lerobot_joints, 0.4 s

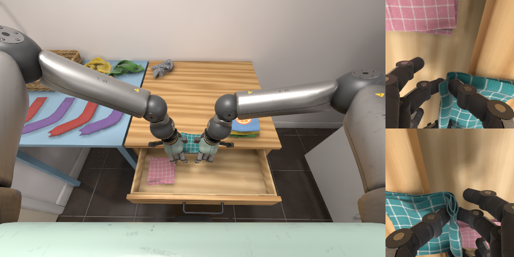R joints 85 27 -108 114 -62 -20 -6, 450 -43 816, 15 17 -97, -99 4 -15, 1, tips 0 -7 143, 23 25 147, 0 12 145, -23 45 154. L joints 100 21 -127 116 -46 -13 -1, 450 56 817, 14 -17 -98, 99 3 14, 1, tips 0 7 143, 23 -41 153, 0 -12 146, -23 -41 153. Torso joints 726. Base. Head 0 54. Camera 128 0 1443, 58 0 -82, 0 -100 0
{"right_j1.pos": 85.0, "right_j2.pos": 26.8, "right_j3.pos": -107.5, "right_j4.pos": 113.5, "right_j5.pos": -62.4, "right_j6.pos": -19.9, "right_j7.pos": -6.0, "right_grip.pos": 1, "right_thumb_x.pos": 0.0, "right_thumb_y.pos": -7.4, "right_thumb_z.pos": 143.5, "right_index_x.pos": 23.0, "right_index_y.pos": 24.9, "right_index_z.pos": 146.6, "right_middle_x.pos": 0.0, "right_middle_y.pos": 11.8, "right_middle_z.pos": 144.9, "right_ring_x.pos": -23.0, "right_ring_y.pos": 44.7, "right_ring_z.pos": 153.7, "left_j1.pos": 100.4, "left_j2.pos": 21.4, "left_j3.pos": -127.3, "left_j4.pos": 115.9, "left_j5.pos": -45.7, "left_j6.pos": -13.2, "left_j7.pos": -1.0, "left_grip.pos": 1, "left_thumb_x.pos": 0.0, "left_thumb_y.pos": 6.9, "left_thumb_z.pos": 143.4, "left_index_x.pos": 23.0, "left_index_y.pos": -40.7, "left_index_z.pos": 153.2, "left_middle_x.pos": 0.0, "left_middle_y.pos": -11.8, "left_middle_z.pos": 146.0, "left_ring_x.pos": -23.0, "left_ring_y.pos": -41.4, "left_ring_z.pos": 153.2, "t1.pos": 726.3, "forward.pos": 0.0, "left.pos": 0.0, "turn_left.pos": 0.0, "pan.pos": 0.1, "tilt.pos": 54.4}

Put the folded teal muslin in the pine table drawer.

{"right_j1.pos": 82.1, "right_j2.pos": 26.6, "right_j3.pos": -109.1, "right_j4.pos": 114.4, "right_j5.pos": -60.9, "right_j6.pos": -22.7, "right_j7.pos": -5.9, "right_grip.pos": 0, "right_thumb_x.pos": 0.0, "right_thumb_y.pos": -2.5, "right_thumb_z.pos": 140.8, "right_index_x.pos": 23.0, "right_index_y.pos": 24.8, "right_index_z.pos": 146.6, "right_middle_x.pos": 0.0, "right_middle_y.pos": 6.2, "right_middle_z.pos": 142.8, "right_ring_x.pos": -23.0, "right_ring_y.pos": 44.3, "right_ring_z.pos": 153.8, "left_j1.pos": 94.8, "left_j2.pos": 22.3, "left_j3.pos": -125.3, "left_j4.pos": 116.5, "left_j5.pos": -47.6, "left_j6.pos": -17.5, "left_j7.pos": -1.7, "left_grip.pos": 0, "left_thumb_x.pos": 0.0, "left_thumb_y.pos": 1.8, "left_thumb_z.pos": 140.9, "left_index_x.pos": 23.0, "left_index_y.pos": -40.3, "left_index_z.pos": 153.2, "left_middle_x.pos": 0.0, "left_middle_y.pos": -5.3, "left_middle_z.pos": 143.6, "left_ring_x.pos": -23.0, "left_ring_y.pos": -41.4, "left_ring_z.pos": 153.2, "t1.pos": 728.8, "forward.pos": 0.0, "left.pos": 0.0, "turn_left.pos": 0.0, "pan.pos": 0.1, "tilt.pos": 54.4}
